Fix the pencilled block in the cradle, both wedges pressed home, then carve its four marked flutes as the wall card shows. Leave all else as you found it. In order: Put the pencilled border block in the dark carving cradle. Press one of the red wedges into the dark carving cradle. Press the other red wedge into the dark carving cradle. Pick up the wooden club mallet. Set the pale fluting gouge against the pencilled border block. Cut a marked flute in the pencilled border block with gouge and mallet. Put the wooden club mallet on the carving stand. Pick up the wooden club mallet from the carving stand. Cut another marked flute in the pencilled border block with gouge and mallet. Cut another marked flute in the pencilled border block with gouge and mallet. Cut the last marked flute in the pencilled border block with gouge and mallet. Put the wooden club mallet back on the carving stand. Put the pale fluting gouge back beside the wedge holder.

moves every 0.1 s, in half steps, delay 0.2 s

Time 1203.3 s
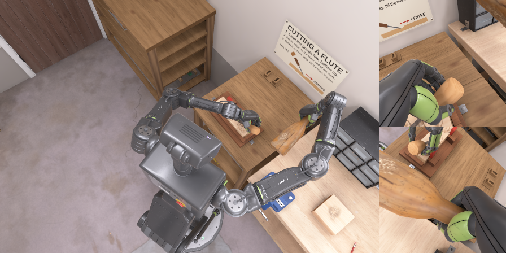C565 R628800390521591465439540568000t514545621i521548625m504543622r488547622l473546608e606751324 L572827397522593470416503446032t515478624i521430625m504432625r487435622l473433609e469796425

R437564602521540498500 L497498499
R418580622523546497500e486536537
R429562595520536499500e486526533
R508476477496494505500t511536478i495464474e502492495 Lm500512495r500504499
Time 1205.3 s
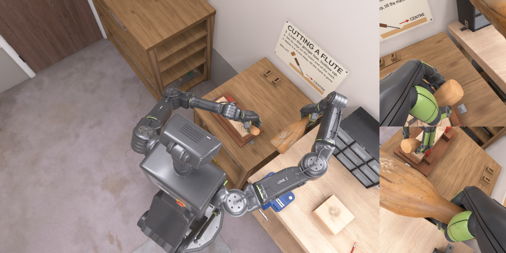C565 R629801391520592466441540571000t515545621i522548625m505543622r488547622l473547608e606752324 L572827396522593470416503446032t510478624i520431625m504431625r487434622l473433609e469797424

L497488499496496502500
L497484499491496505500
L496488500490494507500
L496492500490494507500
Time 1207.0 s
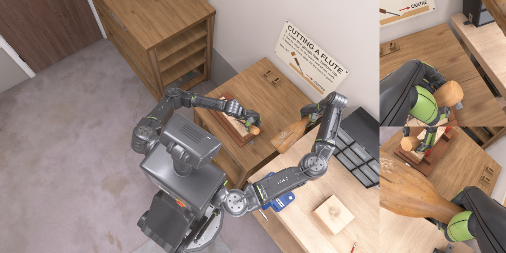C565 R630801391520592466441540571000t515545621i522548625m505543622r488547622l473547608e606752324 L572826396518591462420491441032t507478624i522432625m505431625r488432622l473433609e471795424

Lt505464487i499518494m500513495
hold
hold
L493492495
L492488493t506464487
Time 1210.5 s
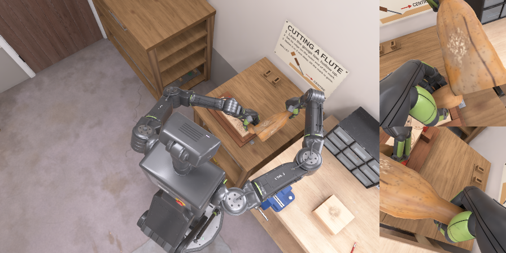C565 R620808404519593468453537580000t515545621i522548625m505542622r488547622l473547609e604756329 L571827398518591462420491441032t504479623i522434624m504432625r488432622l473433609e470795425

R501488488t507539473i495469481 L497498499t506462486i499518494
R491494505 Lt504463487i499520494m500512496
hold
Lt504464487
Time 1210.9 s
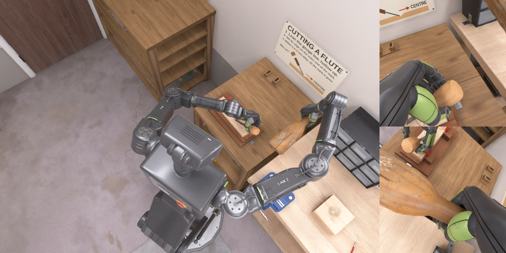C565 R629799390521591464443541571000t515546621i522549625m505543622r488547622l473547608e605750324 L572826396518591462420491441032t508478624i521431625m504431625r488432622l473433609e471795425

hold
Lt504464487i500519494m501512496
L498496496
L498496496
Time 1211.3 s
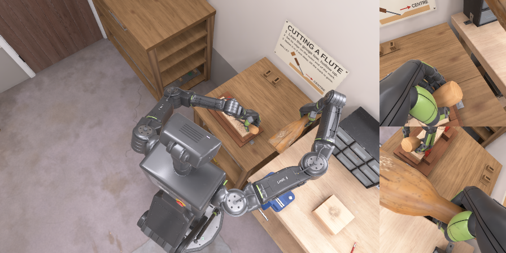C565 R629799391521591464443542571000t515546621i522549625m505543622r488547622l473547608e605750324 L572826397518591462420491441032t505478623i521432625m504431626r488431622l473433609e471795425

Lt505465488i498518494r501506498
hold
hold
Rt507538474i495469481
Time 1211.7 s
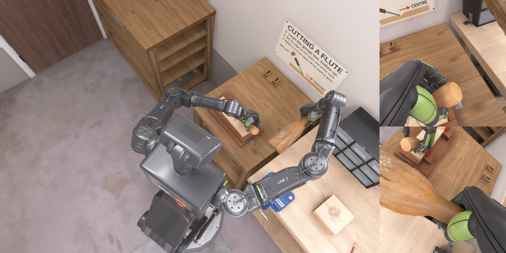C565 R629799391521591464443542571000t515546621i522549625m505543622r488547622l473547608e605750324 L572826396518591462420491441031t502477623i521433625m504430626r488430622l473433609e471795424

L496496497500498500500
L498490496497494504500
L499488498495492507500
L500490500494490510500
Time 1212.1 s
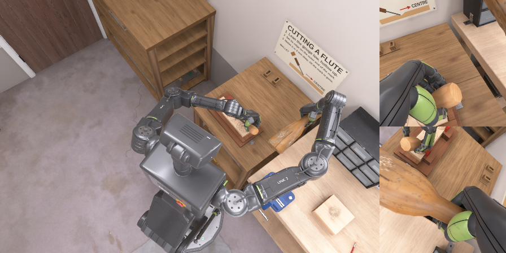C565 R629799391521591464443542571000t515546621i522549625m505543622r488547622l473547608e605750324 L572826396518591462421490440031t501478622i521433625m504430626r488429622l473433609e471795424

L500494500494490510500
L501496497494490510500
L499498498496490509500t506465488i500516494m500513495r500506498
Ri495468480 L499500498
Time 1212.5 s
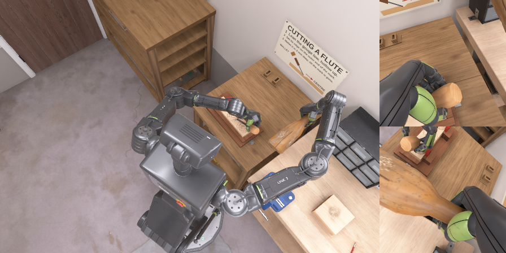C565 R629799391521591464443542571000t515546621i522549625m505543622r488547622l473547608e605750324 L572825396514590459426482435031t501478622i521433625m504430626r488429622l473433609e475793424

L497504499498498501500
hold
Lt510466489i499514496
hold
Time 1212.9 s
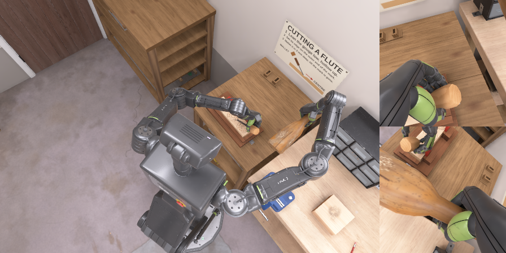C565 R629799391521591464443542571000t515546621i522549625m505543622r488547622l473547608e605750324 L573826396512590458429478433030t498477622i522434624m504430625r488428622l473433609e477793423

hold
Rt507537475
hold
L496496502
L495498503t511466489i499515495
L495498503
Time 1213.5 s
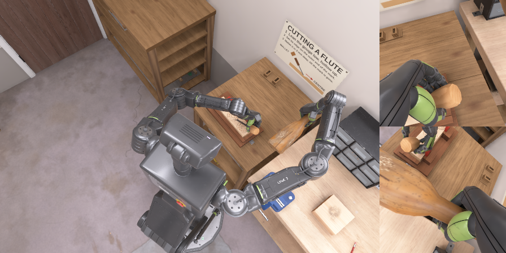C565 R629799391521591464443542571000t515546621i522549625m505543622r488547622l473547608e605750324 L573826396513590458429478433030t499477622i522434624m504430626r488428622l473433609e477793423

hold
hold
R466528543507516501500
R435564590520534499500
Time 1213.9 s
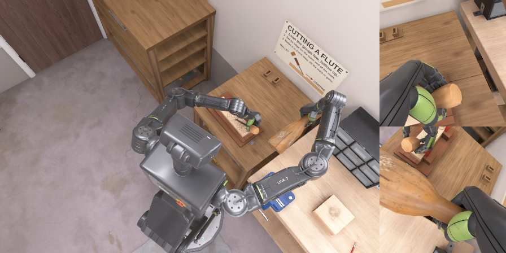C565 R629799391521591464443542571000t515546621i522549625m505543622r488547622l473547608e605750324 L573826397513590458429478433030t500477622i522434624m504430625r488428622l473433609e476793423

R417582615523542497500i495468479 L497498499
R433560591518534499500i495467479e486526533
R508476477494492506500e500490496
R581394372476460511500t508539475i496471481l501498499e512460464 Lt520466491i499510496m501513495r501508498l500502500
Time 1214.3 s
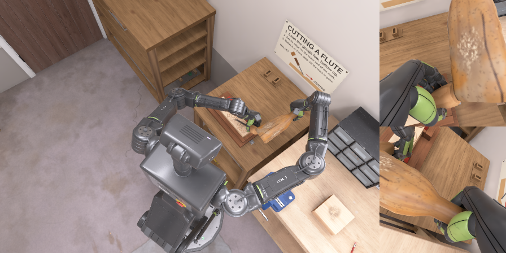C565 R619811406518594470459534585000t515546621i522548625m505543622r488547622l473547608e605756328 L572826397512590458430478432030t498477622i522434624m504430625r488428622l473433609e476793423

R583398371480466509500i495469480e512462467
R532452437489484508500t507537476
R502486487 Lt512464489i498515495r500504499
Ri495467479
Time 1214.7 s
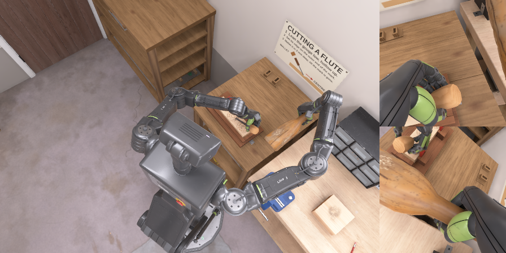C565 R628800392521592466444540573000t515545621i522548625m505542622r488547622l473546608e606751323 L573826396513590458429478433031t501478622i522434624m505431625r488429621l473434609e476793423

R491494505
hold
Lt509464488i499516495r500504500
hold
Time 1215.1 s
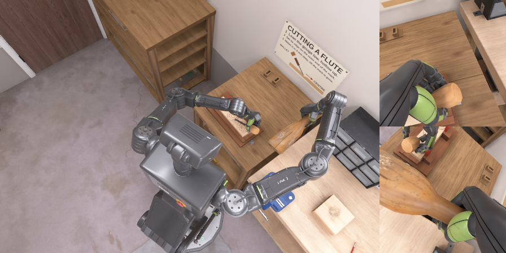C565 R629800391521591464443541571000t515546621i522549625m505543622r488547622l474546608e605751324 L573826397513590457429478433031t502478623i521433624m505431625r488430621l473434609e476793423

L497496495
L498496496r501506499
L496498497
hold
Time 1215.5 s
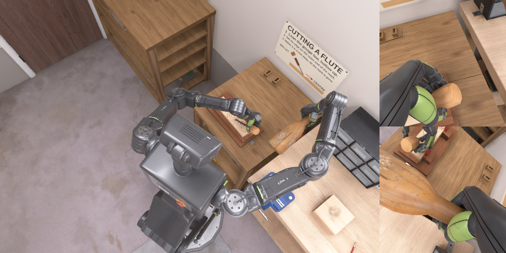C565 R630800390521591464443541571000t515546621i522549625m505543622r488547622l474546608e606751324 L573826396513590458429478433031t501478622i521433624m505431625r488429622l473434609e476793423

hold
L497496499
L497494499
Rt507536477i495466478 L499490503
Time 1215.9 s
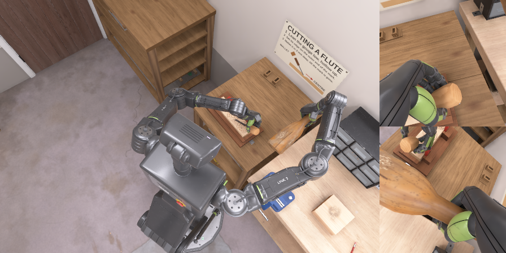C565 R629800391521591464443541571000t515546621i522549625m505543622r488547622l474546608e606751324 L573826396513590458429478433031t501478622i521433624m505431625r488429622l473434609e477793423

L500490504
L499496503
L497504499
hold
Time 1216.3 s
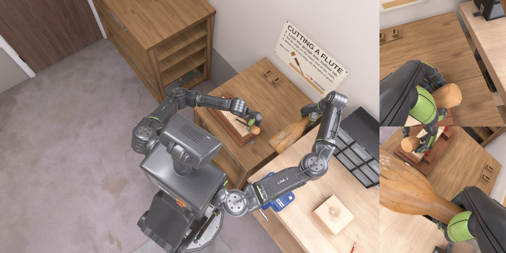C565 R629800391521591464443541571000t515546621i522549625m505543622r488547622l474546608e606751324 L573825396513590458429478433031t501478622i521433624m505431625r488429622l473434609e477793423

hold
L497496499
hold
L497494499
L496490500
L496490500
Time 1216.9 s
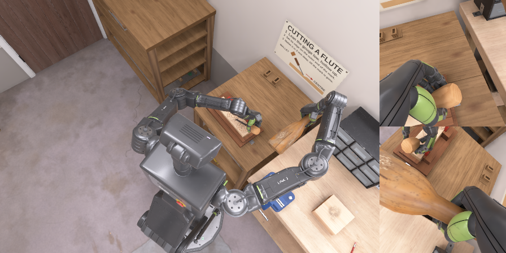C565 R629800391521591464443541571000t515546621i522549625m505543622r488547622l474546608e606751324 L574826396513590458429478433031t501478622i521433624m505431625r488429622l473434609e477793423

L497496499
L497502499
hold
L496500500
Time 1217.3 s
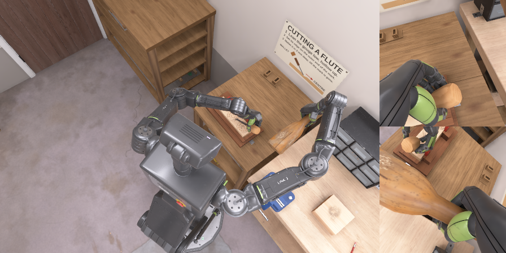C565 R629800391521591464443541571000t515546621i522549625m505543622r488547622l474546608e606751324 L574825396513590458429478433031t501478622i521433624m505431625r488429622l473434609e477793423

Rt507535478i495465477
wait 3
L496496502
L495498503
hold
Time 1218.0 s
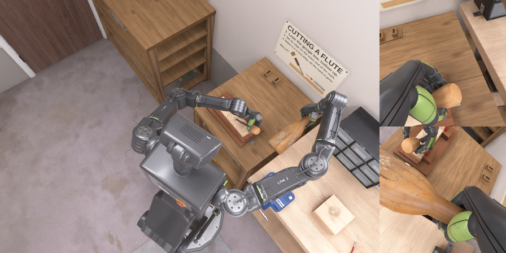C565 R629800391521591464443541571000t515546621i522549625m505543622r488547622l474546608e606751324 L574826396513590458429478433031t501478622i521433624m505431625r488429622l473434609e477793423

hold
hold
R465528553508512502500
R435562608518526499500
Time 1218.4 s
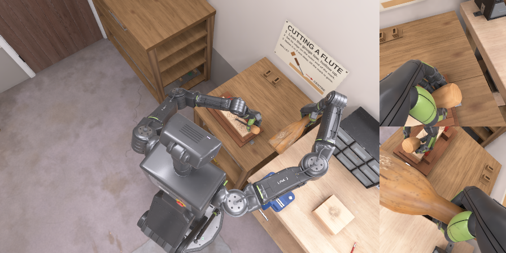C565 R629800391521591464443541571000t515546621i522549625m505543622r488547622l474546608e606751324 L573826397513590458429478433031t501478622i521433624m505431625r488429622l473434609e477793423

R416580627521534498500i495465476
R429562595517530498500t507535479e484528534 L496498502
R509476475493492504500e500488496
R586394372473460510500t508537478i495468478e507456476 Lt519465490i500512496m499513494r500509498
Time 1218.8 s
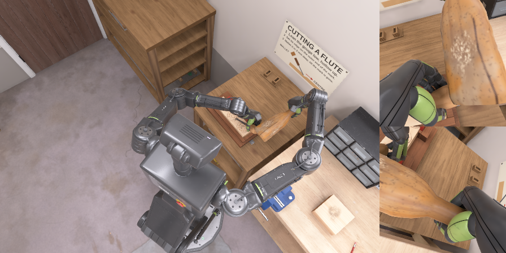C565 R618813411518594472457533584000t515545621i521547624m505542621r488547622l473547608e603757331 L573827398512590458430478432029t496477621i521435624m505431625r488428622l473434609e476793423

R587400376478466510500i495467477
R535452438489484508500t507535479i495465476
R499488489
R490492503496500502500i495465476
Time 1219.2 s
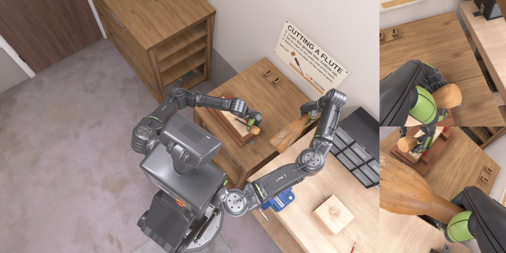C565 R630800393521591465440540570000t515546621i522548625m505542622r488547622l473546608e604751328 L574826396513590458429478433031t501479623i522434624m504432625r488431622l473434609e477793423

hold
hold
hold
Lt509463488m500512496r500505499
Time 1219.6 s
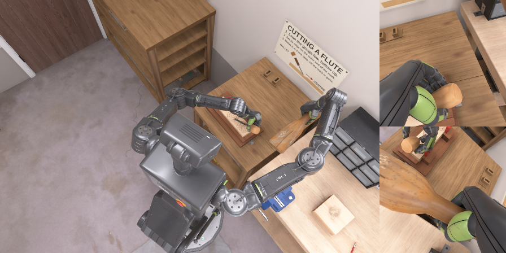C565 R630800394522591465440541569000t515546621i522548625m505542622r488547622l473546608e603751329 L573826398513590457429478433031t502479623i522434624m504432624r488431622l473434609e477793423

L498496496
L498498496
hold
hold
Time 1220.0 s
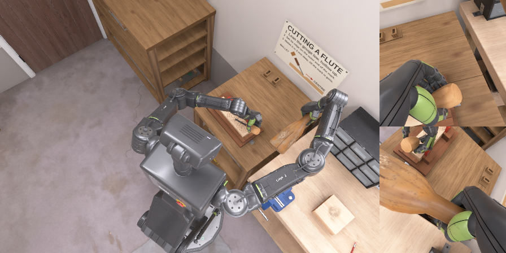C565 R631800393522591465440541569000t515546621i522548625m505542622r488547622l473546608e604751328 L574826396513590458429478433031t501479623i522434624m504431625r488430622l473434609e477793423

hold
hold
L494488497500502500500
L492480493502504499500
R494494497 L487468489502504499500
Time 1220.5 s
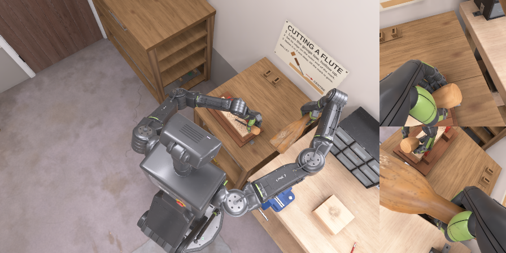C565 R630800393522591465440541569000t515546621i522548625m505542622r488547622l473546608e604751328 L574826396512590458429478433031t501478623i522434624m504431625r488430622l473434609e477793422

L483460484503508501500
L482460480504514500500
L482464475507520501500
L485478472509526500500e506478506
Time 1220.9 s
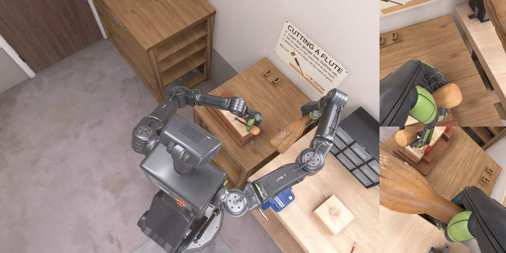C565 R631800393522591465440541569000t515546621i522548625m505542622r488547622l473546608e604751328 L571820394510590458426479436031t501478623i522434624m504431625r488430622l473434609e477791423

L489490467511532499500
L489500467512534501500
L492504468512534501500
L492506468512536501500t509464488i498515495
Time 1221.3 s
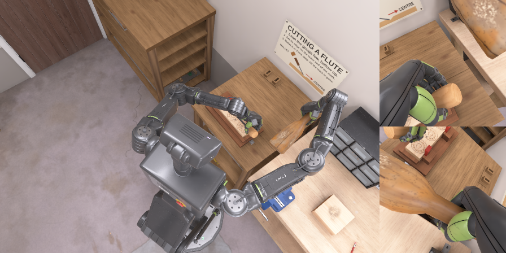C565 R631800393522591465440541569000t515546621i522548625m505542622r488547622l473546608e604751328 L569817388503593464414483451031t501478623i522434624m504431625r488430622l473434609e478787425

L489504467512538501500
L488504465512536501500
L491506466513536500500
L491508466513538500500
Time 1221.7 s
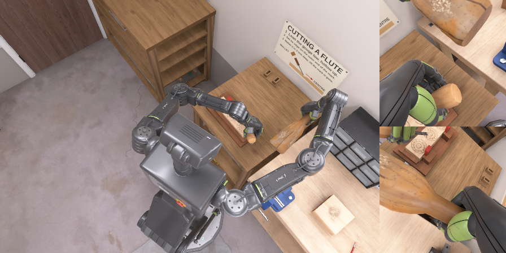C565 R631800393522591465440541569000t515546621i522548625m505542622r488547622l473546608e604751328 L567819382493596472404486474031t500478622i521434624m504431625r488430622l473434609e480786424

L493510470512536498500
L494514476511534499500
L497518481512534501500
L499520485512534501500
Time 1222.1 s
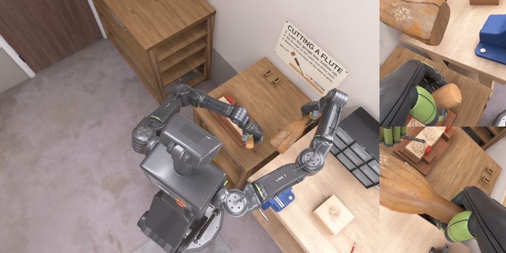C565 R631800393522591465440541569000t515546621i522548625m505542622r488547622l473546608e604751328 L566821375488598484401488500031t500478622i521434624m504431625r488430622l473434609e482786423

L501524486512536501500
L501526486512536501500
L501524486512536498500
L500524487512534498500
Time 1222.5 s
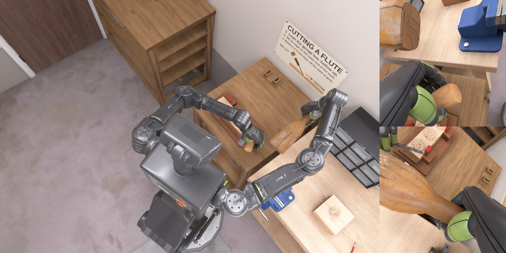C565 R631800393522591465440541569000t515546621i522548625m505542622r488547622l473546608e603751328 L566827373485599496404486525031t500478622i521434624m504431625r488430622l473434609e485786421

L500524487511532499500
L501530488512532501500
L503536489512530501500
L506544494509526500500e517508484
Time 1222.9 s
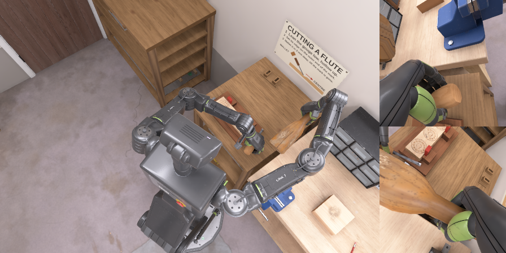C565 R631800393522591465440541569000t515546621i522548625m505542622r488547622l473546608e604751328 L567833371486599508413484547031t500478622i521434624m504431625r488430622l473434609e488787418

L510548497506522499500e514512483
L509546500506518499500
L506540499506514499500
L504528498504510498500
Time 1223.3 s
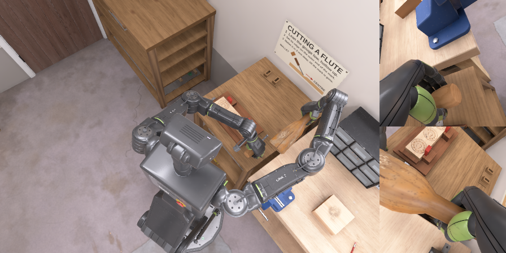C565 R631800393522591465440541569000t515546621i522548625m505542622r488547622l473546608e604751328 L569843370488598517424480561031t500478622i521434624m504431625r488430622l473434609e492789415

L502516499502506499500
L499506498t509464488m501513495r501506498
hold
hold
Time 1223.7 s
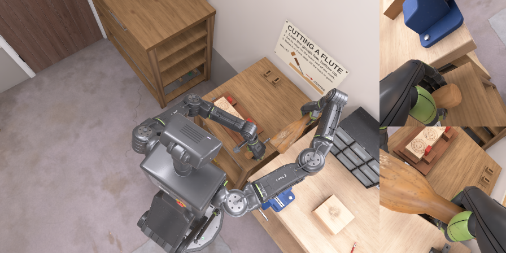C565 R631800393522591465440541569000t515546621i522548625m505542622r488547622l473546608e604751328 L571849370489597520428478566031t500478622i521434624m504431625r488430622l473434609e493792412

hold
hold
L496496502
L496496505
hold
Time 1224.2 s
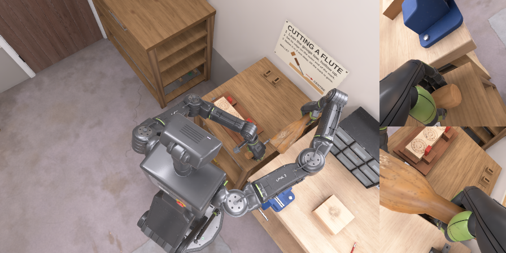C565 R631800393522591465440541569000t515546621i522548625m505542622r488547622l473546608e604751328 L571849370489597520428478566031t499478622i521434624m505431625r489430622l473434609e493792412

hold
L496498500
L496504500
L495512498
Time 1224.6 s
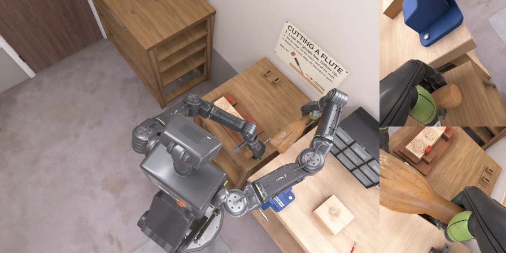C565 R631800393522591465440541569000t515546621i522548625m505542622r488547622l473546608e604751328 L571849371489597520428478566031t499478622i521434624m505431625r489430622l473434609e493792413

L496518497
L497520499
L497514499
L497508499
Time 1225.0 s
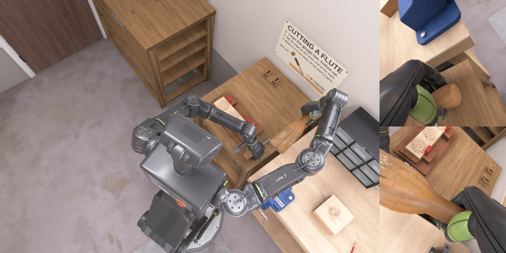C565 R631800393522591465440541569000t515546621i522548625m505542622r488547622l473546608e604751328 L571852371489597520428478566031t499478622i521434624m505431625r489430622l473434609e493793412

Lt511464489i500515495r500506498
Lt508472494i500511497m500510497r500504499
Lt502490499i500504499m500503499r500501500
L497500499499502498500t500501500i499499500m500499500r500499500l500499500
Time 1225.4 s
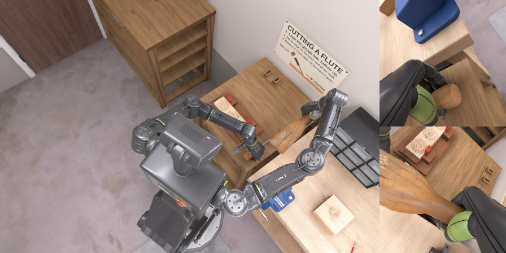C565 R630800393522591465440541569000t515546621i522548625m505542622r488547622l473546608e604751328 L571854371489597520428479566031t500478622i522434624m505431625r489430622l473434609e493794411

L496500500t500502499i499496500m500497500r500497500l500496500
L496498502497504499500t500504499i499494500m500495500r500494500l500494500
L496496502496506497500t508515500i500482501m500484500r500485500l499480500
L496496502495506496500t512512502i500486501m500488500r499488500l500482500
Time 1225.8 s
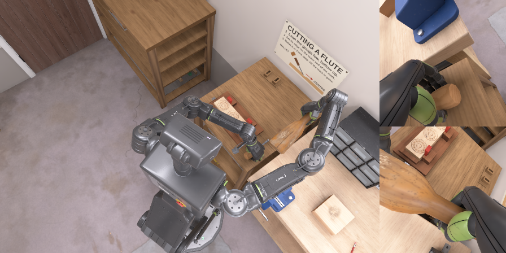C565 R631800393522591465440541569000t515546621i522548625m505542622r488547622l473546608e603751329 L571854371490598520428479567036t499481622i521431624m505429625r488428622l473432609e492795412

L496496502493508495500t511506502m499493500r499493499l500489499
L497496504493510495500t507499501
L497496504493510495500t504498500
L497496504492512493500t503498500
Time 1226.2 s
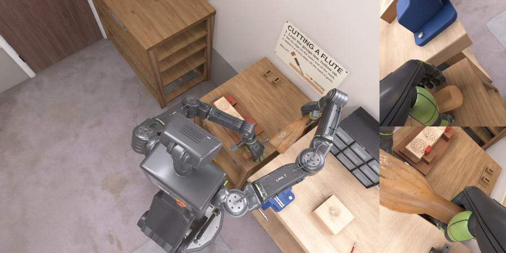C565 R631800393522591465440541569000t515546621i522548625m505542622r488547622l473546608e604751328 L571854371494599516432484571062t511493624i521416625m504416625r488415622l473413609e491796412

L497494504489514492500
L496496505489514492500
L497496506488516491500
L497496506488516491500
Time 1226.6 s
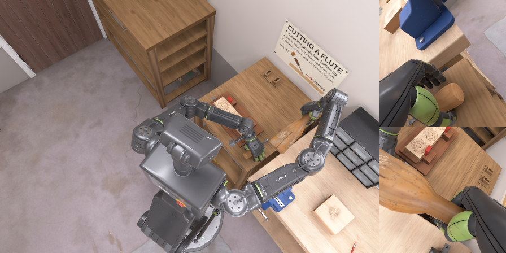C565 R631800393522591465440541569000t515546621i522548625m505542622r488547622l473546608e604751328 L571854372500600509438493578060t515491624i521416625m504416625r487415621l473413609e488797413

L496496502493510495500
hold
hold
hold
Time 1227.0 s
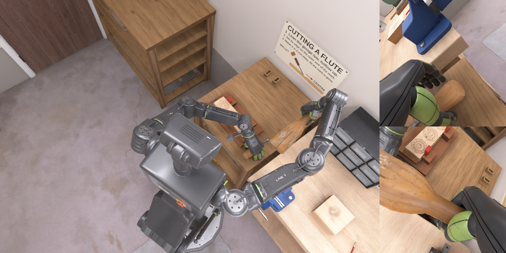C565 R630800393522591465440541569000t515546621i522548625m505542622r488547622l473546608e604751328 L572853373505600502446501584060t515491624i521416625m504416625r487415621l473413609e486800413

L496498502500502500500t500495500i500504500m500504500r500505500l500505500
L496498505500504500500t501491500m500502500r500507500l500506500
L496498505500504500500t500495500i500504500m500504500r500504500
L495498503t500496500i500505500m500505500r500505500l500505500
Lt500497500i500505500r500505500l500505500
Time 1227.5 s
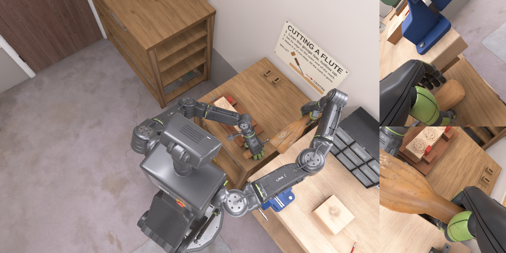C565 R631800393522591465440541569000t515546621i522548625m505542622r488547622l473546608e604751328 L572854373505600502447501585053t515487624i521419625m504419625r487419621l473418609e486800413

Lt500497500i500505500m500505500l500505500
L497498499t500497500i500505500m500505500r500505500l500505500
Lt500497500i500505500m500505500r500505500l500505500
Lt500496500i500505500m500505500r500504500l500505500
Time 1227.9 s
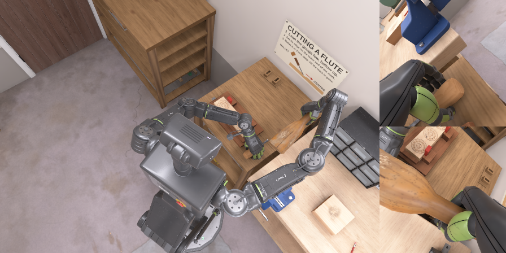C565 R631800393522591465440541569000t515546621i522548625m505542622r488547622l473546608e604751328 L571854374505600502448501585043t515482624i521425625m504424625r488425621l473424609e486800413

Lt500501500i501500500m500505500r500504500l500505500
Lm500505500r500504500l500505500
Lt500497500i500502500m500501500r500505500
Lt501481497i499510498m500503499
